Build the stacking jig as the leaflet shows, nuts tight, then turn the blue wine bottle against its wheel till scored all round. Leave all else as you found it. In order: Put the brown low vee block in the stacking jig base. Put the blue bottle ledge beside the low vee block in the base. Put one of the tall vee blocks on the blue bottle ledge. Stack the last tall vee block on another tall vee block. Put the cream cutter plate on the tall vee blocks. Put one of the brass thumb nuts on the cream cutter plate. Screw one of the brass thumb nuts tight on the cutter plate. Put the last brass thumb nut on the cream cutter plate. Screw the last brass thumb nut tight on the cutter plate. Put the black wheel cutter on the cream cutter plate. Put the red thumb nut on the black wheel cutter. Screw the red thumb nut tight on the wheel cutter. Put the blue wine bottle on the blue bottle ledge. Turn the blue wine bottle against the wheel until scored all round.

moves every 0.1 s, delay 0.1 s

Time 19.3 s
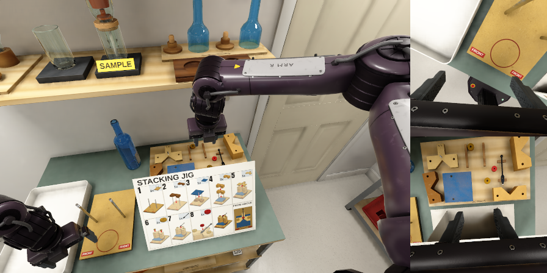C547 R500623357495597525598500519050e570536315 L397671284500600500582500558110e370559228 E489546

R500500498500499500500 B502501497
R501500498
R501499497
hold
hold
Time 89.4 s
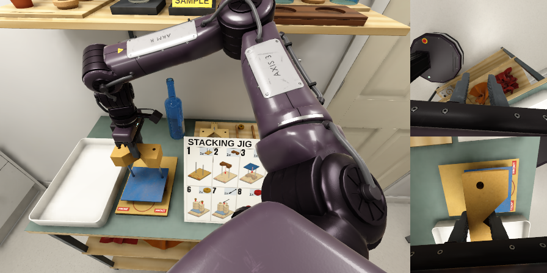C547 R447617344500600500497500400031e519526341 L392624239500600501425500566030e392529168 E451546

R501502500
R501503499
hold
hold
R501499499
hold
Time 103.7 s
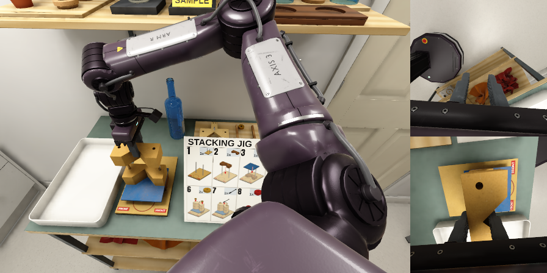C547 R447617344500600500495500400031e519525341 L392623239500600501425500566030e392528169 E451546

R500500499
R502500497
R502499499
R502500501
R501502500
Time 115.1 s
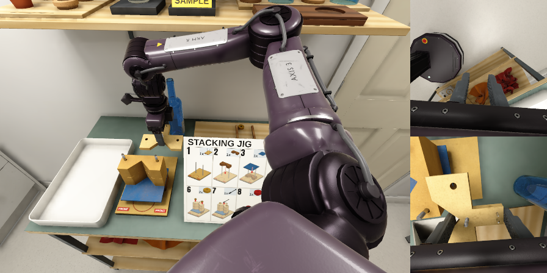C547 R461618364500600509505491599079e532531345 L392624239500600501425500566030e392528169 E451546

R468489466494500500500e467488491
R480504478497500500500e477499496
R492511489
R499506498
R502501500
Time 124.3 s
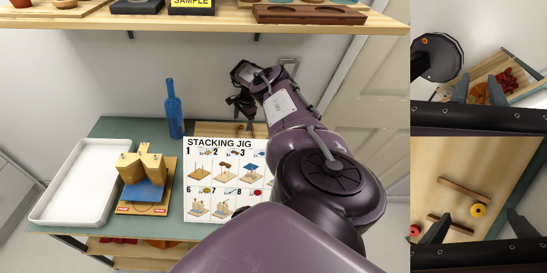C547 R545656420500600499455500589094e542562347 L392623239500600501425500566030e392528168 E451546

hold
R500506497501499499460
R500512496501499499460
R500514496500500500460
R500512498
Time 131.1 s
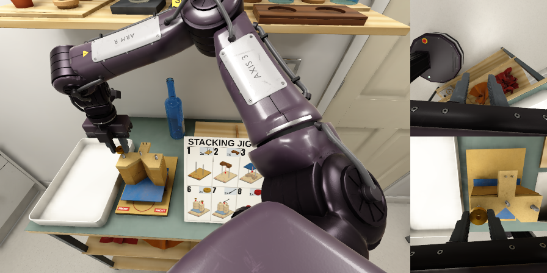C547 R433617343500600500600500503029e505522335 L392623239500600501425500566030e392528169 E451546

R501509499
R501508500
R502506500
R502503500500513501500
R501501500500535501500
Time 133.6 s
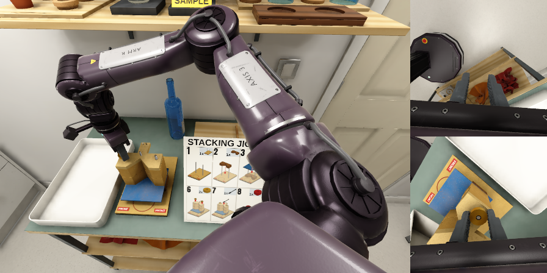C547 R433622343500600500441500581028e505531339 L392623239500600501425500566030e392528169 E451546

R501501499500557500500e497504500
R500501499500556501500e497503500
R500500499500556501500e497503500
R500500499500557500500
R500500500500557500500e497505500
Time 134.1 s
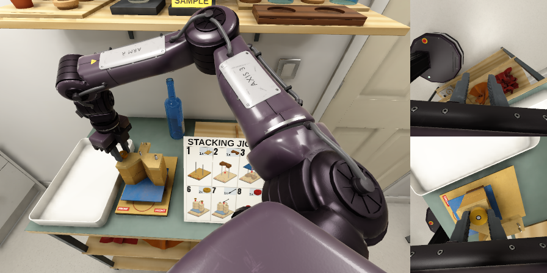C547 R433622343500600500543500590028e505532339 L392623239500600501425500566030e392528169 E451546

R500500500500557501500
R501500500500543501500
R501500500500521500500
hold
hold
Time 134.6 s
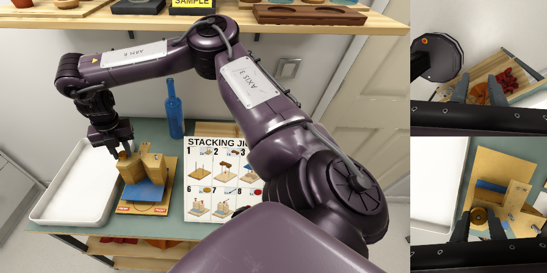C547 R433622343500600500596500529028e505535340 L392623239500600501425500566030e392528169 E451546

R501500500500499500510
hold
hold
hold
R501500500500496501500
R501499499500477501500e497491496
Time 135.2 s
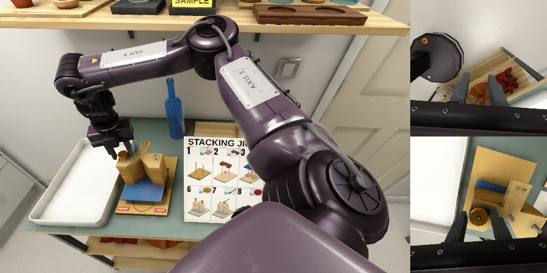C547 R433622343500600500596500530038e505535340 L392623239500600501425500566030e392528169 E451546

R502499499500457500500
R502498499500447500500e494486493
R501499499500445500500
R501499500500445500500
R502500500500445500500
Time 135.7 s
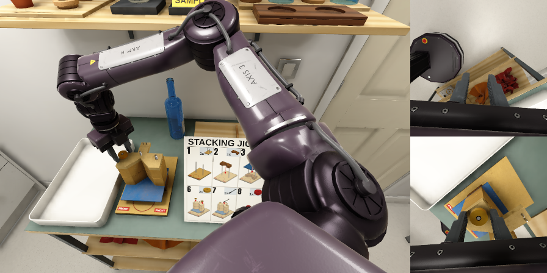C547 R433622343500600500549500587038e505529338 L392623239500600501425500566030e392528169 E451546

R502499500500445500500
R502499499500445500500
R501499499500445501500e498500499
R501499499500445501500
R502500500500445500500e496502499
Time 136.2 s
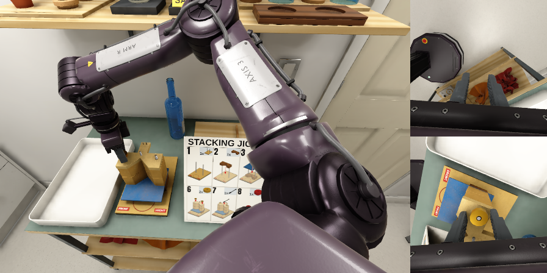C547 R433622343500600499449500586038e504526336 L392623239500600501425500566030e392528169 E451546

R501499500501445500500e496504500
R502499500500446500500
R502499500500445500500e497502499
R501499500500445500500
R501500500500445500500e496502499
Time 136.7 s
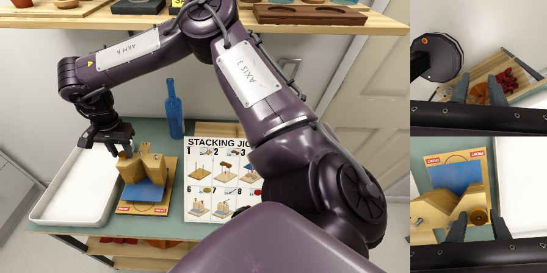C547 R433622343500600500400500498038e504526336 L392623239500600501425500566030e392528169 E451546

R501499499500445501500
R502500499500445501500e498501500
R502499500500445500500e497503500
R502499500500445500500e496502499
R501499500500445500500e497502499
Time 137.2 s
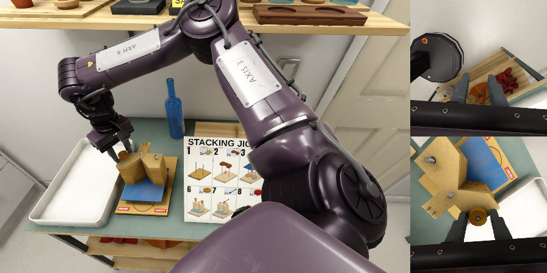C547 R433622343500600500451500413038e504525336 L392624239500600501425500566030e392528169 E451546

R501499500500445500500e498504500
R502499500500446500500
R502500499500446500500e497501499
R501499499500445500500
R501499500500445500500e498502500
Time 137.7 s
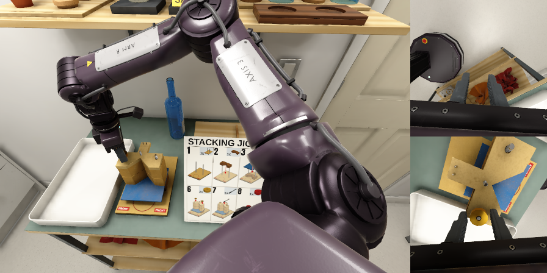C547 R433622343500600500551500414038e504525336 L392623239500600501425500566030e393528169 E451546

R501499500500445500500
R502500500500447500500
R501499499500455500500
R501499499500464500500
R501499499500469500500e493490491
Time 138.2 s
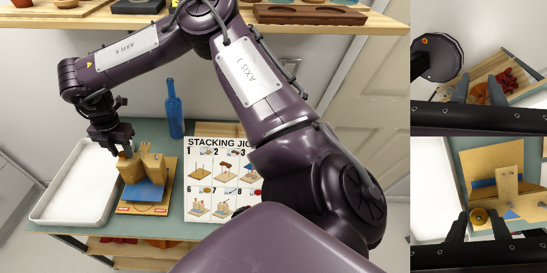C547 R433622343500600501600500495038e503522334 L392623239500600501425500566030e392528169 E451546

R502500499499476500500e491482484
R502499500500488500500
R502499500500497500500
hold
hold
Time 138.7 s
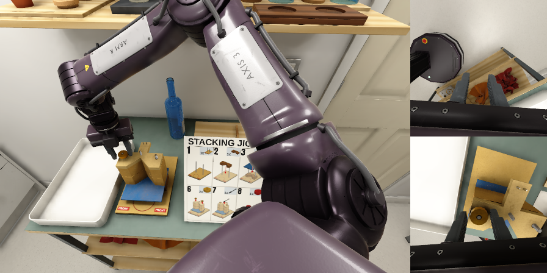C547 R433621343500600500596500530038e501516330 L392623239500600501425500566030e393528169 E451546

hold
hold
R502499500
R503500501
hold
R502500501
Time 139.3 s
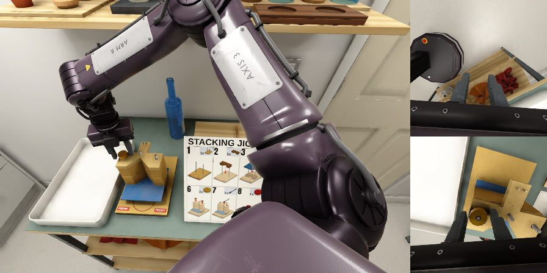C547 R433622344500600500596500529038e501516330 L392623239500600501425500566030e393528169 E451546

hold
hold
R501499499500500500480
hold
hold
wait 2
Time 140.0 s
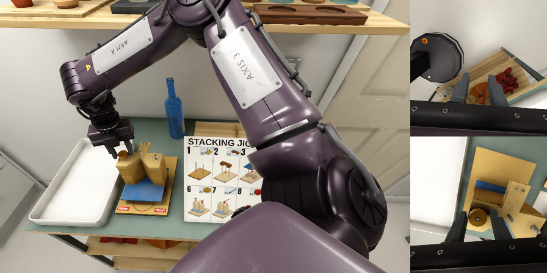C547 R433622344500600500596500529034e501516330 L392623239500600501425500566030e393528169 E451546

hold
R503500500500511500500
R503500500500532500500
R502500500500549500500e503520514
R502500500500555500500e504527517
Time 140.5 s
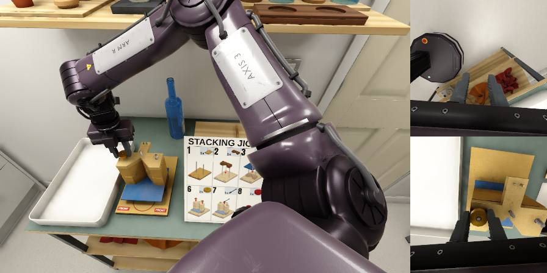C547 R433622344500600500600500508028e502518331 L393623239500600501425500566030e393528169 E451546

R502500500500555500500
R502500500500555500500
R502500500500555500500
R502500501500555500500e499510503
R502500501500555500500
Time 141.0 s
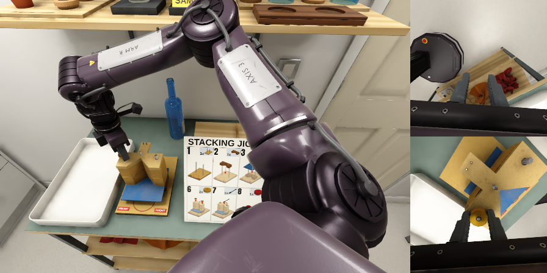C547 R434622344500600500557500418028e505528338 L392624239500600501425500566030e393528169 E451546

R501500501500555500500
R501500501500555500500e497506501
R501500502500555500500
R501500502501555500500e498503500
R502500502501555500500e498498498
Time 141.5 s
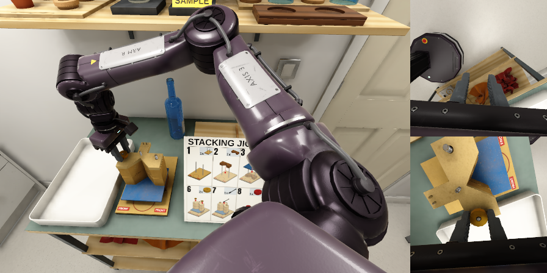C547 R433622344501600499457500410028e505532340 L392623239500600501425500566030e392528169 E451546

R502500502501555500500e498500499
R502500502501555500500e497500499
R502500502501555500500e497501499
R502500502500555500500e496500498
R503500501500555500500e497501499
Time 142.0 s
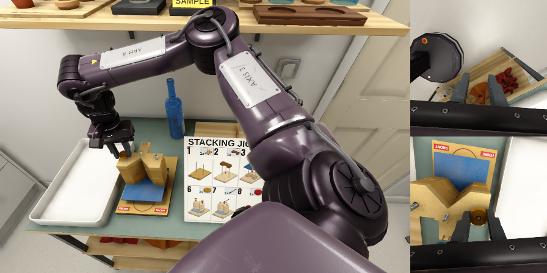C547 R433622344500600500400500492027e505532340 L392624239500600501425500566030e393528169 E451546

R503500501500555500500e496501499
R503500501500555500500e496502499
R502500501500555499500e496500498
R502500501500555499500e497502499
R502500501500555500500e497501499
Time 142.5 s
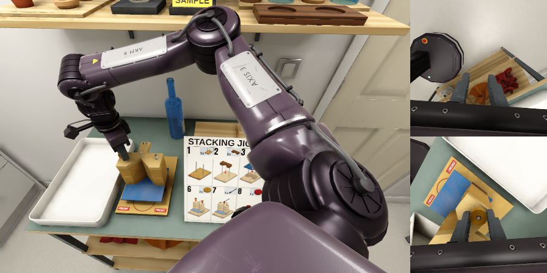C547 R433622344500600500443500582027e506532340 L392623239500600501425500566030e393528169 E451546

R502500501500556500500e495500498
R502500502500555500500e495497497
R502500502500555500500
R502500502500555500500e497507501
R502500502500555500500e497502499
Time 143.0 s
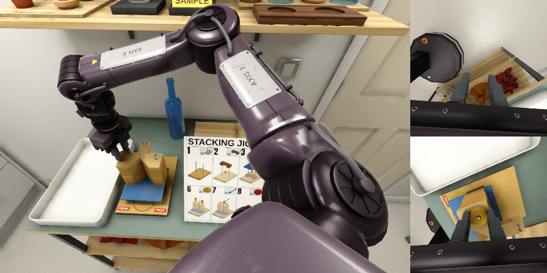C547 R433622344500600500543500590027e505532340 L392623239500600501425500566030e392528169 E451546

R502500502500555500500
R503500502500545500500
R503500502500523500500
hold
hold
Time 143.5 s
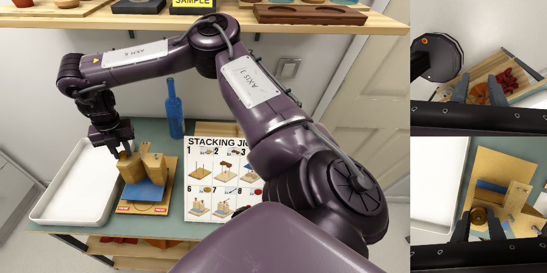C547 R433622344500600500595500530027e506535341 L392623239500600501425500566030e393528169 E451546

R503500502500500500511
hold
hold
hold
R500499499500497500500
